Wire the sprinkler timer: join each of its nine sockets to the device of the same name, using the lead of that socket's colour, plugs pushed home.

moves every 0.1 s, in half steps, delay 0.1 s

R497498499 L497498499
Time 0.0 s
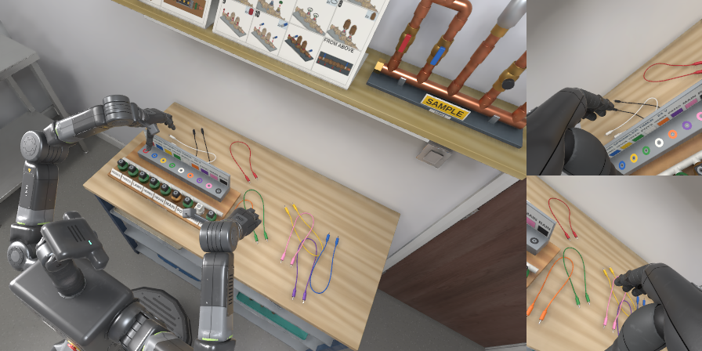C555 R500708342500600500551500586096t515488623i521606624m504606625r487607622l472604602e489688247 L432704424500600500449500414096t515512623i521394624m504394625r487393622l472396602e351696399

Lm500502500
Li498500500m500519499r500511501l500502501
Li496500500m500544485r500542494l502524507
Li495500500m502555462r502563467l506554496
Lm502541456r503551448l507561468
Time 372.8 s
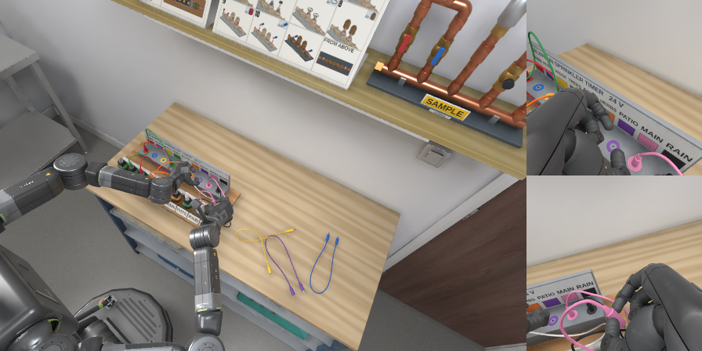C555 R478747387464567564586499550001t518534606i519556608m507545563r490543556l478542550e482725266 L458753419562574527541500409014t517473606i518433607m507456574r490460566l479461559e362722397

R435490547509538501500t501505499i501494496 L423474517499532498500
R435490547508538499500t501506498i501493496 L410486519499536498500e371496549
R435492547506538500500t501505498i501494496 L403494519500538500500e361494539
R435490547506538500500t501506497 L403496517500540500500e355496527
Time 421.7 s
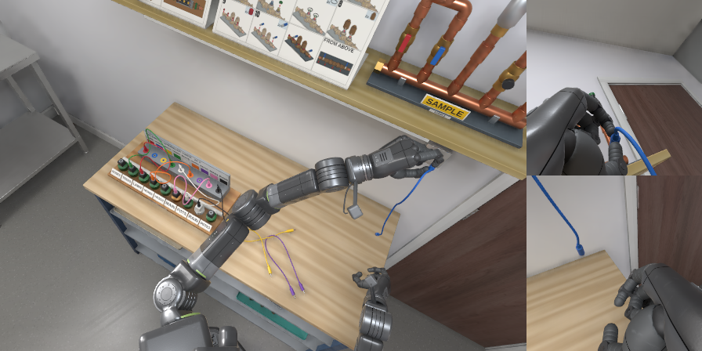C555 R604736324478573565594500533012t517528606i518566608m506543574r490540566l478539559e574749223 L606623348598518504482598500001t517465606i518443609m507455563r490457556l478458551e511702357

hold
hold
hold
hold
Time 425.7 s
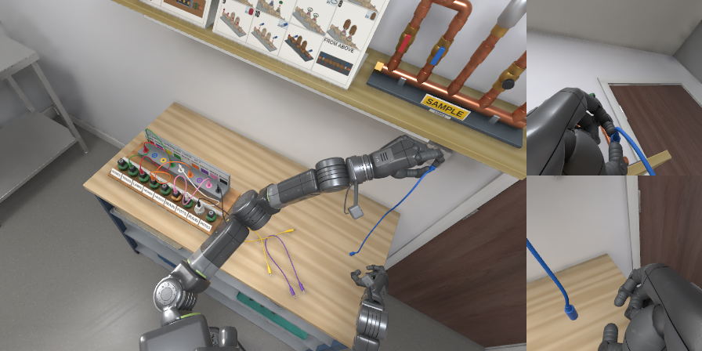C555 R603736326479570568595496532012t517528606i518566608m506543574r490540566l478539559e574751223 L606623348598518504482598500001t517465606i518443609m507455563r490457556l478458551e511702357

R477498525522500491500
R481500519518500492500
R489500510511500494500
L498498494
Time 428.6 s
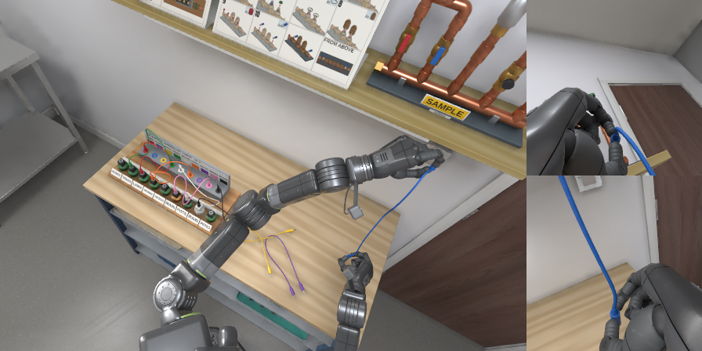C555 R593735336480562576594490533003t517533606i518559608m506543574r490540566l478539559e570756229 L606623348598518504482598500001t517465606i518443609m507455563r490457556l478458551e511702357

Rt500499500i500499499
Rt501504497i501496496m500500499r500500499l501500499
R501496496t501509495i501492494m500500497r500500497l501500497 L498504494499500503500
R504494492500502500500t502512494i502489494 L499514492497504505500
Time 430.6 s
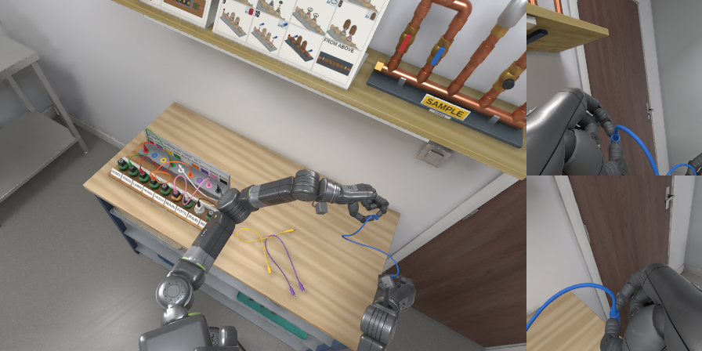C555 R619721316508567574600493495002t518534606i519557608m506545563r490542557l478542551e575743223 L597685345566561456426561473001t517465606i518443609m507455563r490457556l478458551e497729374

R534478468498518501500 L489584497484506528500
R534476468499518503500 L488584496484504528500
R532478470499516503500 L488576496486504528500
R529480472498514501500 L489568497489502525500
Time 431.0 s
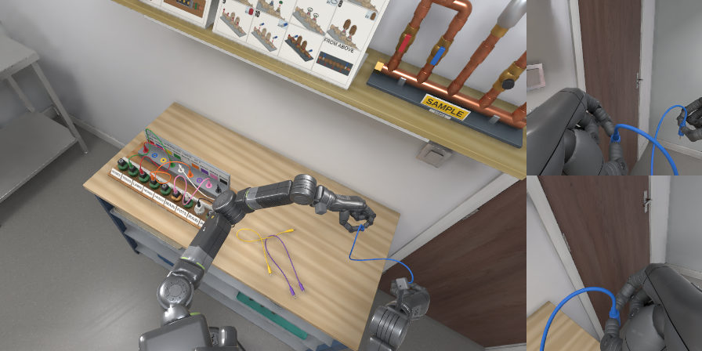C555 R627717310516569571598495483002t518534606i519557608m506545563r490542556l478542551e576738222 L594703344552567446414541469001t518465606i518443609m507455563r490457556l478458551e494735376

R522484478498510501500 L491552497492502520500t501493496
R513488483498508501500 L492538496494500515500t501494497
R505492490 L497518497
L497506497
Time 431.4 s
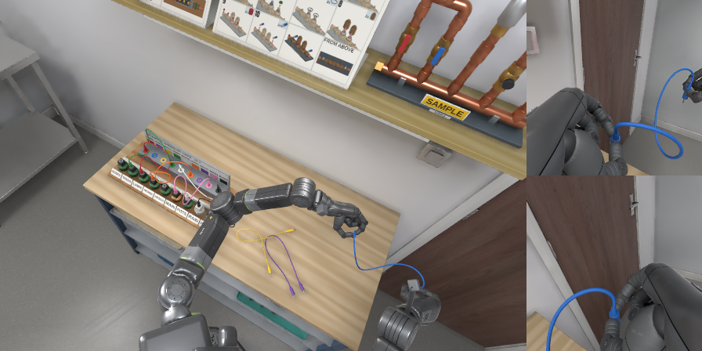C555 R631714306520570569597495476002t518534606i519557608m506545563r490542556l478542551e576735222 L593714344542569442410528468001t518465606i518443609m507455563r490457556l478458551e491739376

hold
L499496496
hold
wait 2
B499502502
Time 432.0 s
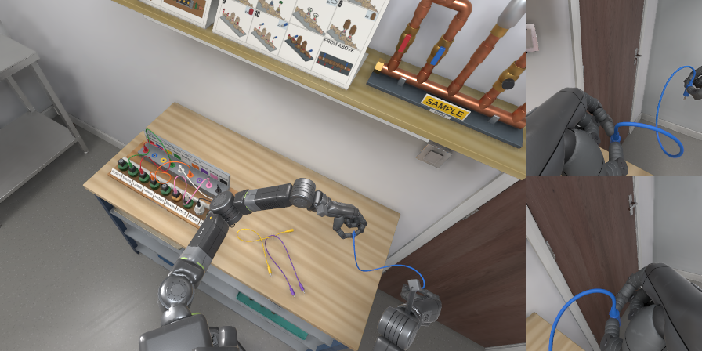C555 R631714306521570569597495476002t518534606i519557608m506545563r490542556l478542551e576735222 L593714344542570442410528468001t518465606i518443609m507455563r490457556l478458551e491739376

B498506506
R497496499 B495513513
R496496501 B491521521
B488528527
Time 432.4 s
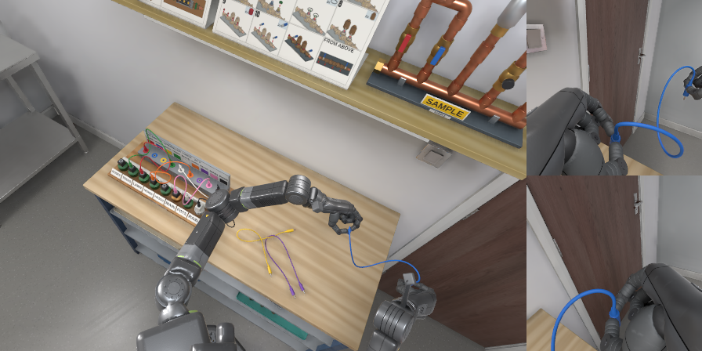C555 R628714312519570569598495479002t518534606i519557608m506545563r490542556l478542551e575734226 L588714349544570443410528466001t518465606i518443609m507455563r490457556l478458551e487739379

B486534534
B483539539
B481544545
B479548549
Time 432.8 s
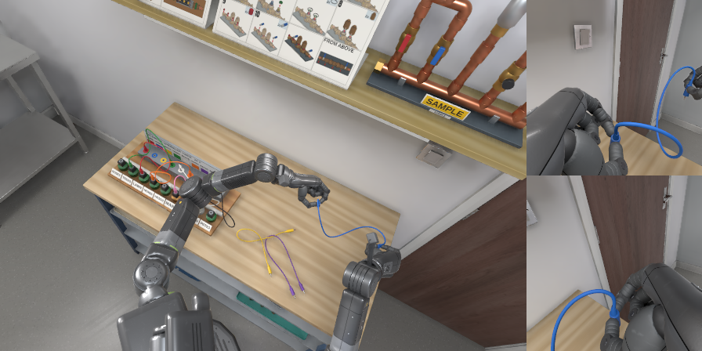C555 R607714341511570571599495490002t518534606i519557608m506545563r490542556l478542551e565734248 L563714374550570448415528456001t518465606i518443609m507455563r490457556l478458551e462739391

B476552554
B474557558
B473560561
B472561562
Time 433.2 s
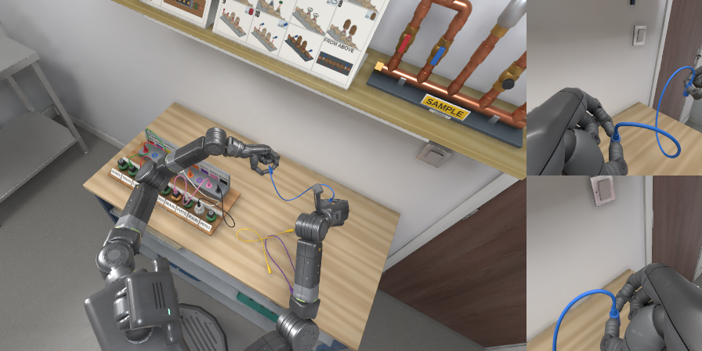C555 R571714380499570572600495506002t518534606i519557608m506545563r490542556l478542551e546734280 L522714406558570457423528442001t518465606i518443609m507455563r490457556l478458551e421739405

B471563564
B471563565
B471563565
B471562563
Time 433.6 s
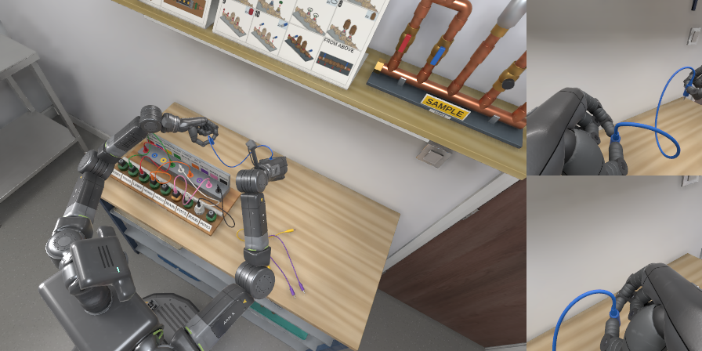C555 R521714418486570570597495525002t518534606i519557608m506545563r490542556l478542551e516734314 L468714434565570469436528429001t518465606i518443609m507455563r490457556l478458551e370739413

B472560561
B473558559
B476553555
B478551552
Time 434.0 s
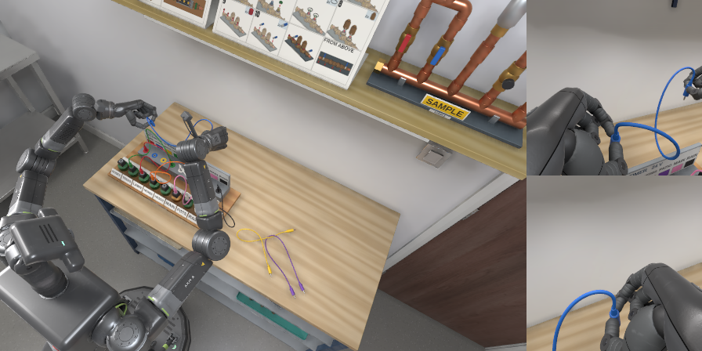C555 R467714443473570566590494542002t518534606i519557608m506545563r490542556l478542551e482735341 L413714449569569481450528418001t518465606i518443609m507455563r490457556l478458551e320739411

B480546546
B483541541
B485535536
B488529529
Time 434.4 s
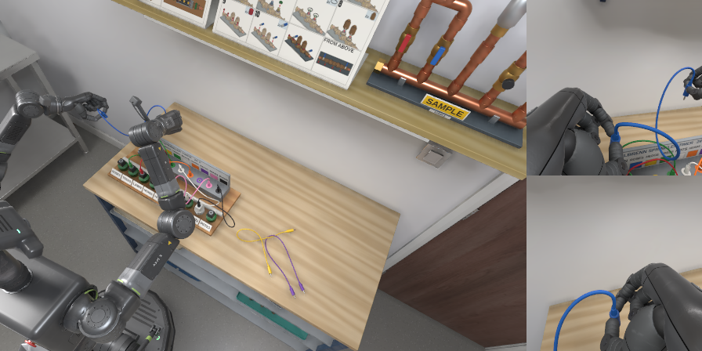C555 R426714456464570562584495554002t518534606i519557608m506545563r490542556l478542551e452735357 L371714454571569491461528412001t518465606i518443609m507455563r490457556l478458551e282739404

R505498496501500502500 B490522522
B493515516
B497508509
hold
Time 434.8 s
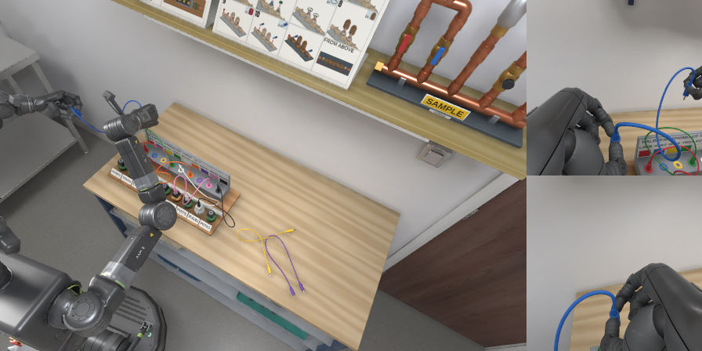C555 R406714460460570560580495559002t518534606i519557608m506545563r490542556l478542551e436735364 L352714455572569495467528410001t518465606i518443609m507455563r490457556l478458551e263739398

hold
hold
hold
L494496496500500500500
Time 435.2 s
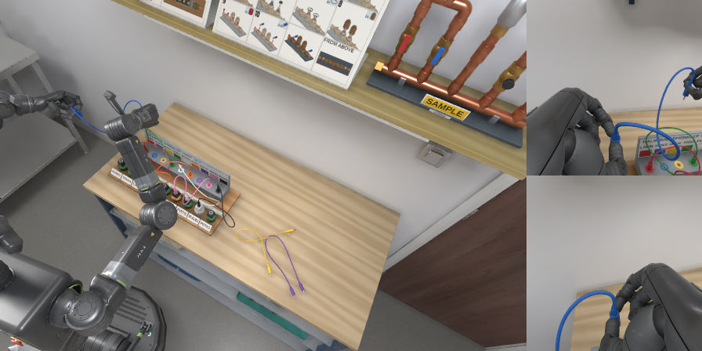C555 R407714460460569560580495559002t518534606i519557608m506545563r490542556l478542551e435735364 L352714455572570495467528410001t518465606i518443609m507455563r490457556l478458551e262739398

hold
hold
hold
hold
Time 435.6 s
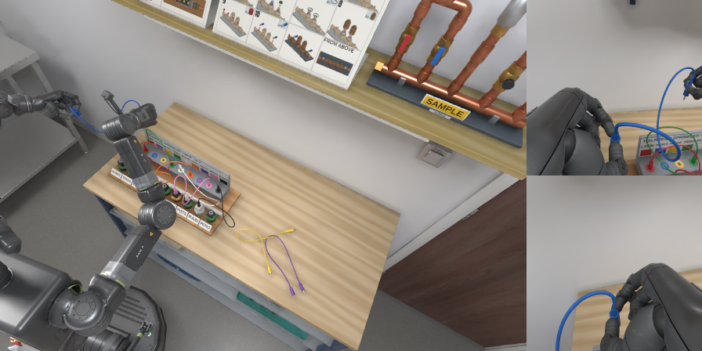C555 R406714460460570560580495559002t518534606i519557608m506545563r490542556l478542551e435735364 L351714455572570495467528410001t518465606i518443609m507455563r490457556l478458551e262739398

hold
R501508496500504500500 L501504496498500501500
R501524496498508501500 L501512497496500501500
R501546496498516501500 L501526497492500503500
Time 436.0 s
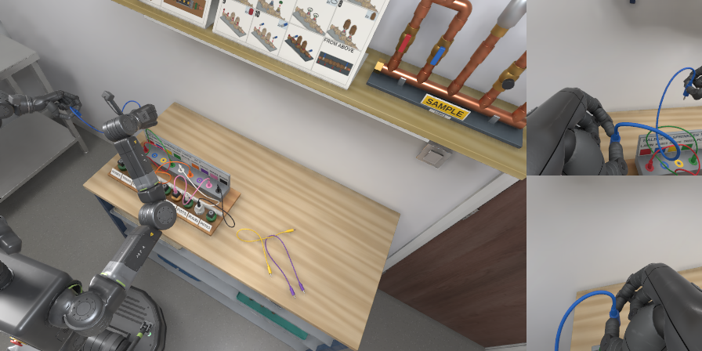C555 R406715460461570560581495558002t518534606i519557608m506545563r490542556l478542551e435735364 L352715455571570495467527410001t518465606i518443609m507455563r490457556l478458551e262739398

R501564496496522499500 L501536497489500504500t499494497
R501582496496528499500 L501548497487500504500
R499594496494534500500 L501556497485500505500
R499602496494536502500e477544501 L501558497485500505500
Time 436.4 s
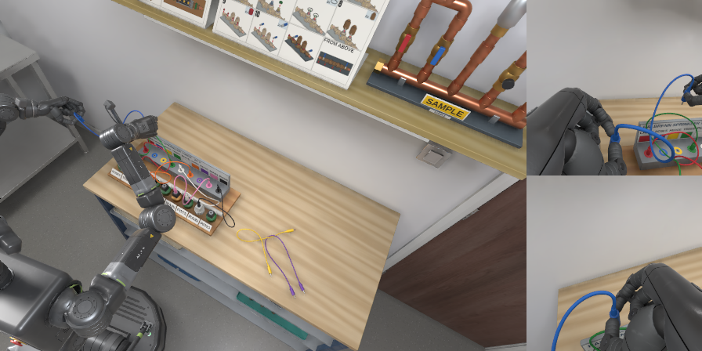C555 R407730460472571564590497543002t518534606i519557608m506545563r490542556l478542551e433742364 L351724455570571489466519408001t516465606i518443609m507455563r490457556l478458551e261742397

R499602496494534502500 L501558497483500506500
R503600495494532502500 L501558496483498506500
R501592496494530502500 L501556496485498505500
R501582496496524501500 L501552497489498504500
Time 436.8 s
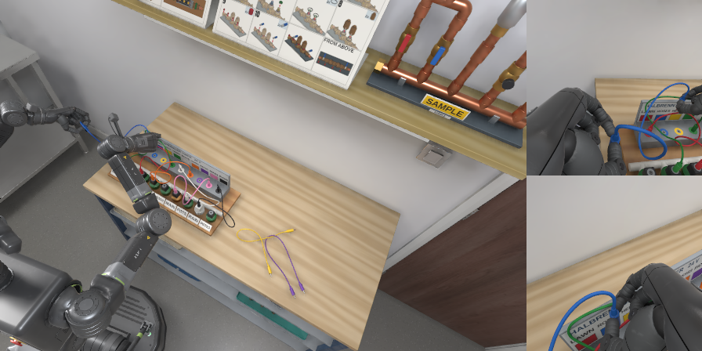C555 R407752460486574566598499521002t518534606i519557608m506545563r490542556l478542551e428752364 L351737454567572481466506406001t516465606i518443609m507455563r490457556l478458551e261746396

R499574496498516501500 L501544497493500504500
R501560497498510501500e492522494 L501536497495500504500
R501544497 L501526497
R503528497 L501518497
